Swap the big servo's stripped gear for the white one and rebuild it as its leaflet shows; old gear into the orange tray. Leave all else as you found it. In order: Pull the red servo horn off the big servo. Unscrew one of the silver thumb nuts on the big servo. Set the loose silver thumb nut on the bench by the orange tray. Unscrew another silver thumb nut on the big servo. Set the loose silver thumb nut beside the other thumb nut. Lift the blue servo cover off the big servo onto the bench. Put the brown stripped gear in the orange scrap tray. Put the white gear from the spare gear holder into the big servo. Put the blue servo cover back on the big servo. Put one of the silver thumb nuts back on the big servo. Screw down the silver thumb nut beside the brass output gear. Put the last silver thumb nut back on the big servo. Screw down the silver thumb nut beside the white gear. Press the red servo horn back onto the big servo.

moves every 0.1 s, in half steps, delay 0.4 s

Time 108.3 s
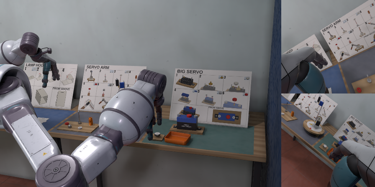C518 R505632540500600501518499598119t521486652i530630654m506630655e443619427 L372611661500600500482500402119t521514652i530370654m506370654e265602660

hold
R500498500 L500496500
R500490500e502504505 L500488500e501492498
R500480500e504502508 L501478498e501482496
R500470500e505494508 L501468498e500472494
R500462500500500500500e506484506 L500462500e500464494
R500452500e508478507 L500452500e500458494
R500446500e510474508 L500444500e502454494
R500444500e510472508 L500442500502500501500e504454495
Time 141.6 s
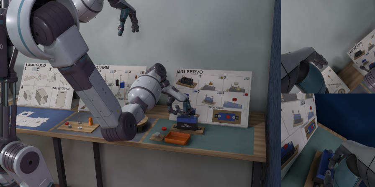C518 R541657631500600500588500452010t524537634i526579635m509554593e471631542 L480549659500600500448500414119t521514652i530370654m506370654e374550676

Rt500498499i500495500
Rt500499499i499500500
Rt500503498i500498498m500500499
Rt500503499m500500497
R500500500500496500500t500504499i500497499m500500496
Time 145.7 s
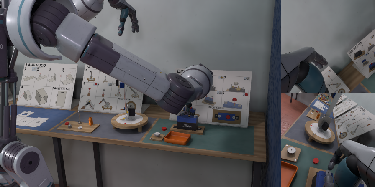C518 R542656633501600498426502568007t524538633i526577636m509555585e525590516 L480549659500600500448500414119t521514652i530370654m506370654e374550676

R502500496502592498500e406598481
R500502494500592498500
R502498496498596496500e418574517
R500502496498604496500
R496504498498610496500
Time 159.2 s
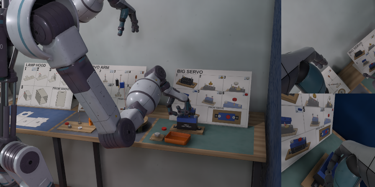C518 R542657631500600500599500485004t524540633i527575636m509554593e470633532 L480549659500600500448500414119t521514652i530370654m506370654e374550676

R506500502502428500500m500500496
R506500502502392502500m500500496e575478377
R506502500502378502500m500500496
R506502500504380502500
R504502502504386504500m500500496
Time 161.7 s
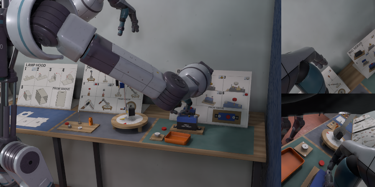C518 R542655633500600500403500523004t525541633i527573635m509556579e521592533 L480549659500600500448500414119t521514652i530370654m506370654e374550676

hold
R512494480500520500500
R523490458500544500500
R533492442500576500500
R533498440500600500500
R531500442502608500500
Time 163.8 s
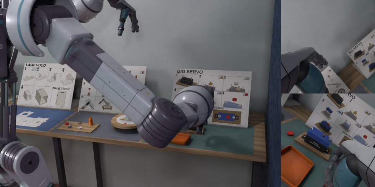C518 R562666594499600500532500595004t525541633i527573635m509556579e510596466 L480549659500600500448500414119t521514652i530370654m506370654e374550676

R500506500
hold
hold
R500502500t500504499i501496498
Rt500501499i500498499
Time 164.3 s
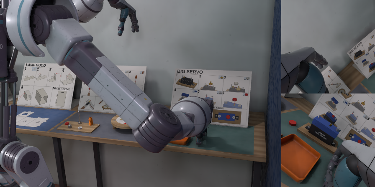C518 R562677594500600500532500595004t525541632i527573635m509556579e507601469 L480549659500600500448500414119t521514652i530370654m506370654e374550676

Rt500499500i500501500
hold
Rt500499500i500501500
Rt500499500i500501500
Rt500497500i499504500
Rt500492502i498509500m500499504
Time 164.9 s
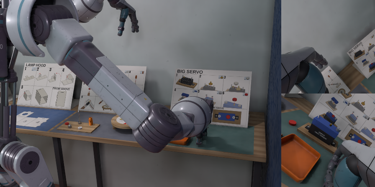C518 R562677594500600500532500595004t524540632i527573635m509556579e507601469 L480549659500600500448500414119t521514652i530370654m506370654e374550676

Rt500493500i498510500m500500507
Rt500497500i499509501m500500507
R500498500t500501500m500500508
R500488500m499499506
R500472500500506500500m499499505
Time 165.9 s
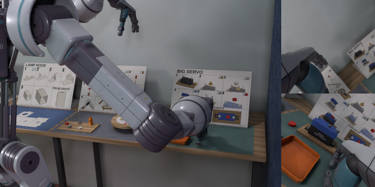C518 R562674594500600500533500594017t524533633i525587635m508554591e507600468 L480549659500600500448500414119t521514652i530370654m506370654e374550676

R500444518498590498500
R498460534498590498500
R497476548496590498500
R495490558494590498500
R495494564494590498500
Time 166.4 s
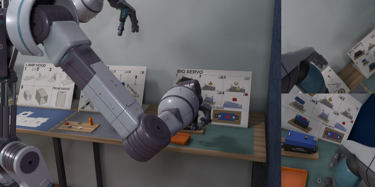C518 R562657594499600501578500563015t524533633i526583635m508554593e497611471 L480549659500600500448500414119t521514652i530370654m506370654e374550676

R495498570494590500500e476518680
R495500576496586498500e480498680
R497506578496574498500e482486666
R495514574496558498500e484478642
R495520556496536500500e491482596
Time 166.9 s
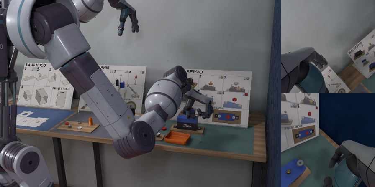C518 R562651604499600502599501487015t524533633i526583635m508554593e486627506 L480549659500600500448500414119t521514652i530370654m506370654e374550676

R496520536496516500500e495488552
R498522516
R500518508
hold
R500504500
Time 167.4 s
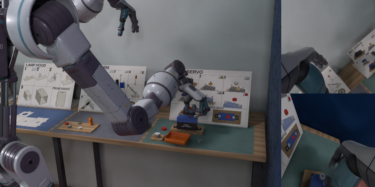C518 R562653622500600501575501434015t524533633i526583635m508554593e482624543 L480549659500600500448500414119t521514652i530370654m506370654e374550676

hold
hold
Ri500498500
Rt500503500i501495500
Rt500504500i501495500
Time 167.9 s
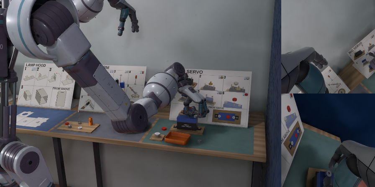C518 R562657624500600500574500433015t524533633i526583635m508554593e482624546 L480549659500600500448500414119t521514652i530370654m506370654e374550676

Rt500504500i501495500
Ri501495500
Rt500502500i500495500
Rt500502500i500495500
Rt499503500i500495500
Rt500504500i500500499
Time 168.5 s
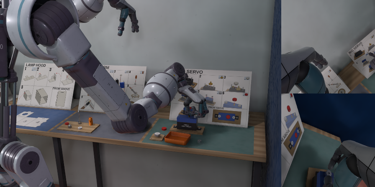C518 R562657624500600500574500433009t524537633i527578636m508554593e482624546 L480549659500600500448500414119t521514652i530370654m506370654e374550676

Rt500502498i500497498
Rt501502498i501496498m500500497
Rm500500496
R500500500500494500500t501503499
R502500500502456500500t500503499m500500498
R504500500502414500500m500500498
R504502498502390500500i501495498e540506361
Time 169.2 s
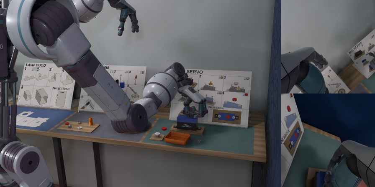C518 R562657624500600500574500433003t524540633i527573635m508554592e482624546 L480549659500600500448500414119t521514652i530370654m506370654e374550676

R504502500502386500500t500503499m500500498
R504502500504386500500t500504499e558474361
R504504500504386502500i500495497m500500498
R504504500504384502500
R504504500504388504500t500505498i501493497m500500498
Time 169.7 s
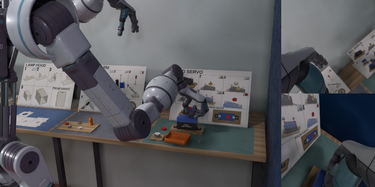C518 R562657624500600499597500477003t525540633i527572636m508554588e486626529 L480549659500600500448500414119t521514652i530370654m506370654e374550676

R504504500504398504500
R502504502504408504500t500506498i501492496m500500498
R502504502504414504500
R502504502504418504500t501508498i502491496m500500498e556438501
R502504502504418504500e560432515
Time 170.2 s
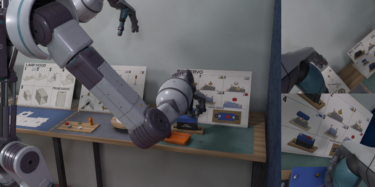C518 R563657625501600498571501570003t525540633i527572636m508554585e503614500 L480549659500600500448500414119t521514652i530370654m506370654e373550676

R502504502502418502500t501509497i502490495m500501498e552438535
R502504502502416502500
R500504502500412502500t501509496i502489494m500501498
R500504502500404502500
R498504504500396502500
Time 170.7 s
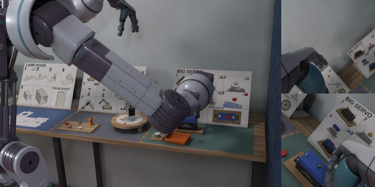C518 R563657626501600500501500600003t525540633i527572636m508555582e519597497 L480549659500600500448500414119t521514652i530370654m506370654e374550676

R498504504498390502500
R498504502498390502500
R500502502498422502500
hold
Rt500510497i502488494m500500499
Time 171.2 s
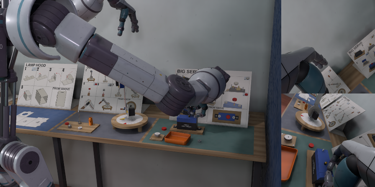C518 R562657626501600501428500569003t525541633i528572636m508556580e525590518 L480549659500600500448500414119t521514652i530370654m506370654e374550676

hold
R502502502498500500500t500508497i501490495
R500500502t500503499i500495498
R502496502498502500500t500499500i499500500m500500501
R502496502500536500500i500501500e507508456
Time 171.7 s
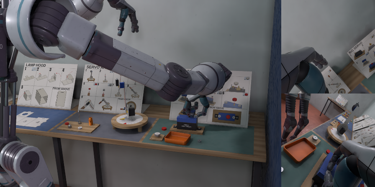C518 R562657626500600501403499523003t526541633i528572636m508556580e525585537 L480549659500600500448500414119t521514652i530370654m506370654e374550676

R504498500500580498500t500498500
R504502492500606500500i500502500
R504498494502610500500t500496500i499505500m500499502
R504498496502604500500
R502500498502598500500t500498500i499504499m500499506
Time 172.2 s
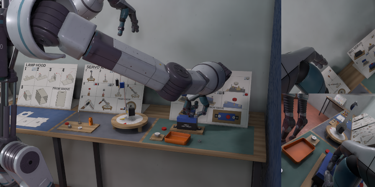C518 R562656627500600500405500531004t525540633i528572636m508556580e525585535 L480549659500600500448500414119t521514652i530370654m506370654e374550676

R500502500504594500500t499501500m500500507e469536412
R500500500504590500500t499501500m500500507e439572441
R500502496504588498500m500500506e412602471
R502500494502590498500m500500504e408600489
R500500494500592496500
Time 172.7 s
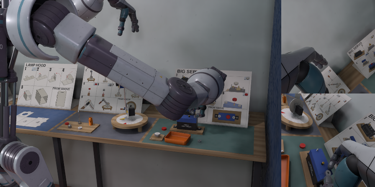C518 R563656625500600498466502594010t525536633i527578636m508555583e524591505 L480549659500600500448500414119t521514652i530370654m506370654e374550676

R500502496498594496500m500500501e426570521
R500500498498602496500m500500501
R498500498496610498500
R496498498496616496500
R494498500496616496500
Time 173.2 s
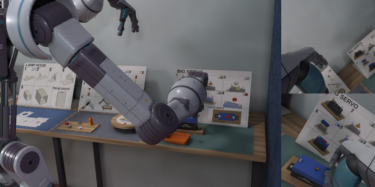C518 R563656625498600500543500590009t524537633i527579635m508554592e506612498 L480549659500600500448500414119t521514652i530370654m506370654e374550676

R494502500494616496500
R494504502494616498500e450506641
R494504504494616498500
R494502504492604498500e484474626
R494502504492564498500
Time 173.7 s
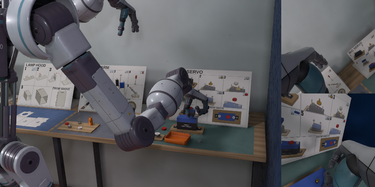C518 R563656624498600502599501517009t524537633i527579635m508554593e485627518 L480549659500600500448500414119t521514652i530370654m506370654e374550676

R498500500494526498500
hold
hold
hold
hold
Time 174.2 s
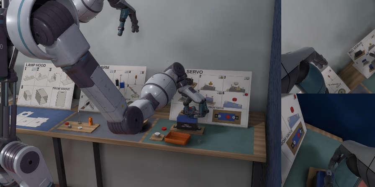C518 R562657624499600501576501435009t524537633i526579635m508554593e477626547 L480549659500600500448500414119t521514652i530370654m506370654e374550676

Rt500503500i500496500
Rt500505500i500495500
Ri500495500
Rt500503500i501495500
Rt500498500i500499500
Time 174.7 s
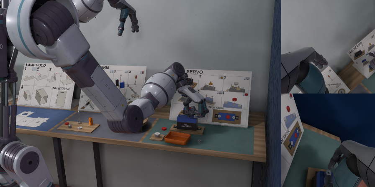C518 R561657624500600500574500433009t524537633i526579635m508554593e477625549 L480549659500600500448500414119t521514652i530370654m506370654e374550676

Rt500501498i500497498m500500499
R502502500500472500500m500500497
R504500500502428500500t501503499i501496498m500500496e523516408
R504502498502398500500m500500496
R504500496502386500500t501504500m500500496
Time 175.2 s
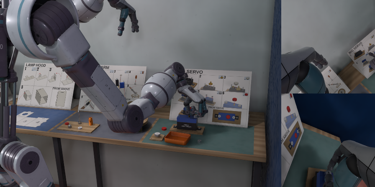C518 R562656624500600500574500433003t524541633i527574636m508554593e477625549 L480549659500600500448500414119t521514652i530370654m506370654e374550676

R504502498502384502500t500505499i501496499m500500497e552490359
R506504500504386502500t500506498i501495499m500500497
R506504500504386502500i501494498
R504506502504386504500t500507497m500500498
R504506502504392504500t500508497m500500498
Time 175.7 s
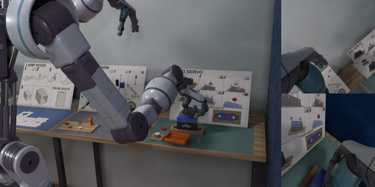C518 R562656624500600499599500489003t525541633i527573635m509555587e483627527 L480549659500600500448500414119t521514652i530370654m506370654e374550676

R504506500504402504500i501494497m500500497
R504506500504410504500t501509496i501493497
R504506502504414504500
R502506504504414504500t501510496i501492497m500501498e562434511
R502506504502414502500e564428527
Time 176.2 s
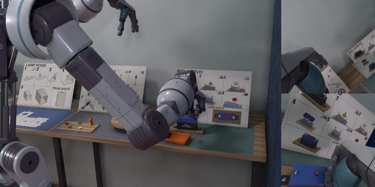C518 R563656625501600498563501578003t524541633i527572635m509555584e502616501 L480549659500600500448500414119t521514652i530370654m506370654e374550676

R502504502502414502500e553440547
R502506502500414504500
R500506504500406504500
R500506504500398502500
R498506504500392502500t501510495m500500499
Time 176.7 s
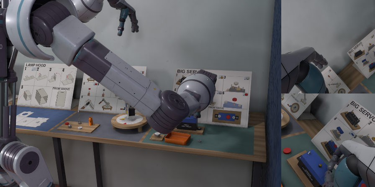C518 R563656626501600500490500599003t524541633i527573635m509556580e518598500 L480549659500600500448500414119t521514652i530370654m506370654e374550676

R498504504498388500500
R498504504498414500500
R500504504496456500500
hold
hold
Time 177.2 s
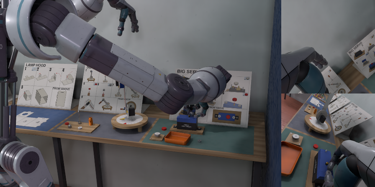C518 R562656626500600501418500558003t525541633i527573635m509556580e524591524 L480549659500600500448500414119t521514652i530370654m506370654e374550676

R502502502
R502500502t500505498i501496499
R502496502500508500500t500499500i500499500
R502498502500546500500i500501500
R504500500500586500500e501530398
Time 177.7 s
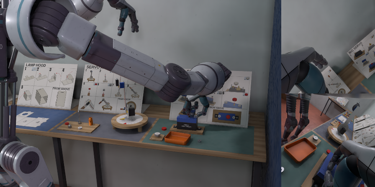C518 R562656626500600500402500522003t525541633i527573635m509556579e524586538 L480549659500600500448500414119t521514652i530370654m506370654e374550676

R504502494500606500500t500498500i500502500
R504498494502610500500t500497500i499504500m500500501
R502500494502606500500i499505500m500499506
R500500498504602500500t499499500m500500507e469542396
R500500500504598500500m500500507e439572427
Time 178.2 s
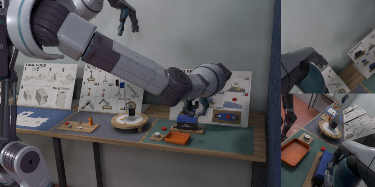C518 R562656627501600499413501550004t525540633i527573635m509556579e524589528 L480549660500600500448500414119t521514652i530370654m506370654e374550676

R500502498504592500500m500500507e421588455
R502500496502590498500m500499506e430574469
R502500494500590496500
R500502496500592496500m500500502e438558501
R500498498500596496500
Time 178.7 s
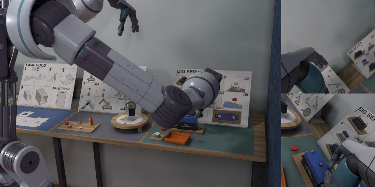C518 R563656626499600499487501599009t525538633i526579635m509555586e518600502 L480549659500600500448500414119t521514652i530370654m506370654e374550676

R498498498498606498500
R496500498496612498500
R496500500496616496500
R496500500494616496500
R494502500494616496500
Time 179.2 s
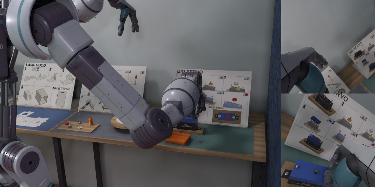C518 R563656625499600501563500577009t524538633i526579635m509554592e501616500 L480549659500600500448500414119t521514652i530370654m506370654e374550676

R492502502494614498500
R492502504494614498500e468482644
R492500504492590498500e493472608
R496500502492548498500e507478556
hold
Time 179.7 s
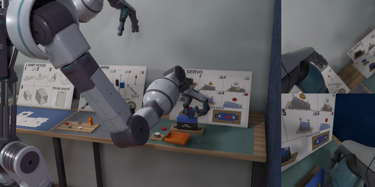C518 R563656624498600502599502488009t524538633i526579635m509554593e481629527 L480549659500600500448500414119t521514652i530370654m506370654e374550676

hold
hold
Rt500503500i500497500
Rt500505500i500495500
Ri500495500
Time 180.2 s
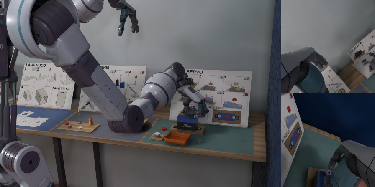C518 R562657624500600501574501433009t524538633i526579635m509555593e478625548 L480549659500600500448500414119t521514652i530370654m506370654e374550676

Rt500503500i501495500
Rt500498500i500499500
Rt500501498i500497498m500500499
R502502500500476500500m500500497
R504502500502434500500t500503499i501496498m500500496
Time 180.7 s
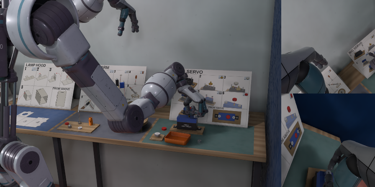C518 R561656624500600500574500433003t524542633i527575635m509555593e478625548 L480549659500600500448500414119t521514652i530370654m506370654e374550676

R504502498502400500500m500500496e530518374
R506502498502388500500t501504500m500500497
R506504498502386502500t501504499i501495499m500500497
R506504500504386502500t500505498m500500497e562474365
R504506500504384502500t500506498i501495498m500500497
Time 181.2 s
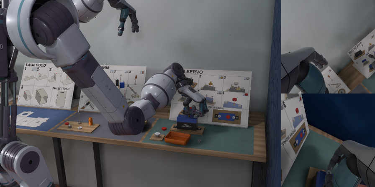C518 R562656624500600500586500449003t524541632i527574635m509555590e479627541 L480549659500600500448500414119t521514652i530370654m506370654e374550676

R504506500504384504500i501494497
R504506502504392504500t500507497m500500498
R504506502504402504500i501493497m500500498
R504506502504410504500
R504506502504414504500t500509497i501492497m500501498
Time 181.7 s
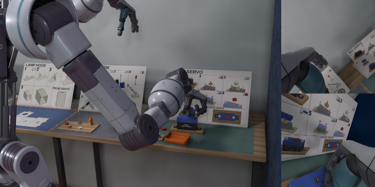C518 R563656625501600498589500546003t525541633i527573635m509555585e493622509 L480549659500600500448500414119t521514652i530370654m506370654e374550676

R502504502504414504500e558438511
R502504502502414502500t500510496i501491496m500501498e562432527
R502506502502414502500e555440547
R502506502500414502500
R502504504500408502500
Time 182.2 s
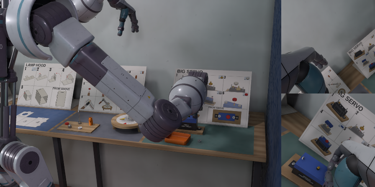C518 R563656625501600499529501596003t525541632i527573635m509555582e512606497 L480549659500600500448500414119t521514652i530370654m506370654e374550676

R500504504500398502500
R500504504500392502500
R498504504498388502500m500500499
R498504504498410502500
R500502504496452502500
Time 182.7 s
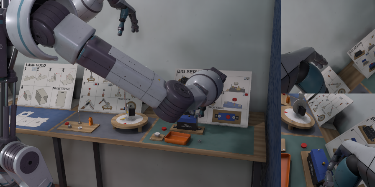C518 R562656626501600500447500585003t525541633i527573635m509556580e523594510 L480549659500600500448500414119t521514652i530370654m506370654e374550676

hold
hold
R502500502t500507498i501493497
R502498502500508500500t500502499i500498499
R502498502500546500500t500499500i500500499
